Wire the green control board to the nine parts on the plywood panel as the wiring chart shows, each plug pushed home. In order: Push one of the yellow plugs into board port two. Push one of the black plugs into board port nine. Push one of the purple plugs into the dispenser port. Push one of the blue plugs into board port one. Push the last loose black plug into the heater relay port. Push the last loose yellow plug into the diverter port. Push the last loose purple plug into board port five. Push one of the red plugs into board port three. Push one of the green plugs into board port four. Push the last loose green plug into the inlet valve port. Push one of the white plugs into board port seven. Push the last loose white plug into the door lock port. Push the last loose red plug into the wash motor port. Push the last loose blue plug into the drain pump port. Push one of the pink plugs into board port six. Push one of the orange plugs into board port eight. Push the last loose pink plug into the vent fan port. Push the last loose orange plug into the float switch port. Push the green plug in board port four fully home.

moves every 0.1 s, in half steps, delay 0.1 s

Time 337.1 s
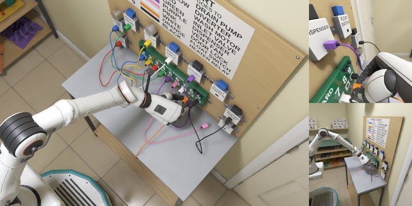C567 R526811384549571550570502429002t520551677i522585679m509564589r485561579l469560572e406709315

hold
hold
hold
hold
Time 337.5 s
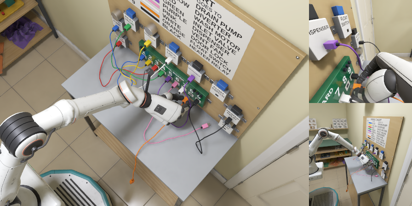C567 R526811384549571550570502429002t520551677i522585679m509564589r485561579l469560572e406709315

hold
hold
hold
hold
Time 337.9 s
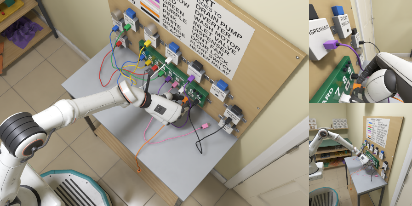C567 R526811384549571550570502429002t520551677i522585679m509564589r485561579l469560572e406709315

hold
hold
hold
hold
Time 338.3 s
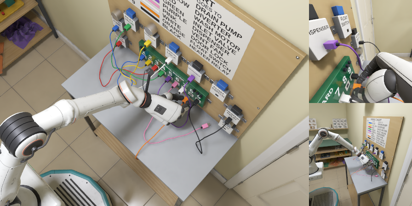C567 R526811384549571550570502429002t520551677i522585679m509564589r485561579l469560572e406709315

hold
hold
hold
hold
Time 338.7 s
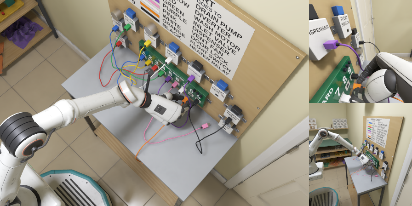C567 R526811384549571550570502429002t520551677i522585679m509564589r485561579l469560572e406709315

hold
hold
hold
hold
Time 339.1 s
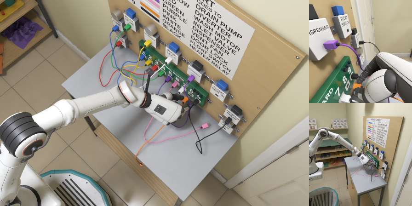C567 R526811384549571550570502429002t520551677i522585679m509564589r485561579l469560572e406709315

hold
hold
hold
hold
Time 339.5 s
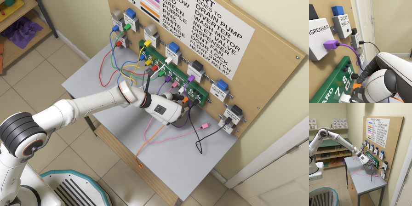C567 R526811384549571550570502429002t520551677i522585679m509564589r485561579l469560572e406709315

hold
hold
hold
hold
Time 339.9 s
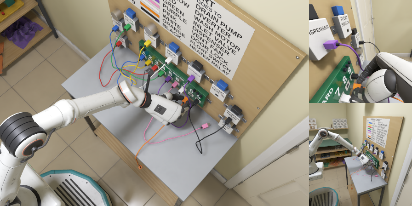C567 R526811384549571550570502429002t520551677i522585679m509564589r485561579l469560572e406709315

hold
hold
hold
hold
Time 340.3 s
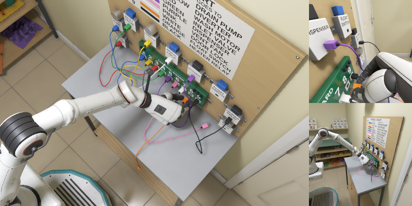C567 R526811384549571550570502429002t520551677i522585679m509564589r485561579l469560572e406709315

hold
hold
hold
hold
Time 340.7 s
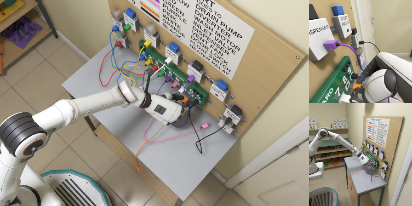C567 R526811384549571550570502429002t520551677i522585679m509564589r485561579l469560572e406709315

hold
hold
hold
hold
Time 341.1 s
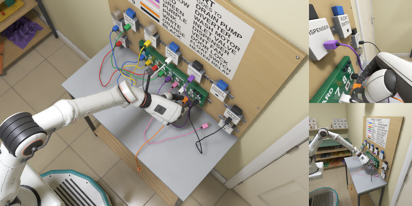C567 R526811384549571550570502429002t520551677i522585679m509564589r485561579l469560572e406709315

R478496485501496498500
R455492471499494497500
R435482463499494497500
R424474463t502513496i502487496
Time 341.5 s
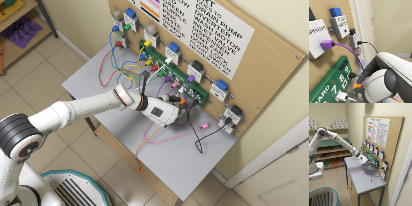C567 R521810380549571551572501430002t521551677i523585679m509564589r485561579l469560572e403706313

R418462457t502515496i502485495
R419452448t502517495i502483494
R424444440t502519494i502481494
R435438435t502521493i503480493
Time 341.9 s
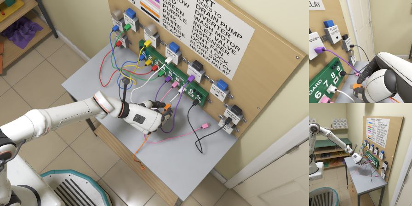C567 R504803371549570552572500431002t520550677i522584679m509564589r485561579l469560572e389696302

R446430433t503522493i504479493
R454422434500502500500
R464414435500504500500
R475410440500506500500
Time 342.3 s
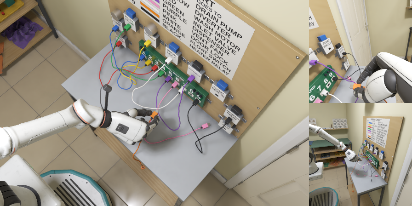C567 R492787357550569552572500431002t520551677i523584679m509564588r485561579l469560572e372689285

R483406442503506499500
R485404443503506499500
R487402444503506497500
R490402445504508495500
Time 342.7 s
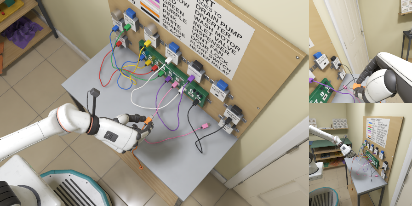C567 R486765343553567551569501427002t520551677i523584679m509564588r485561579l469560572e352690267

R495406449505508493500
R498406454508508490500
R501408458511508487500
R502408460513508483500t504518494i502482493
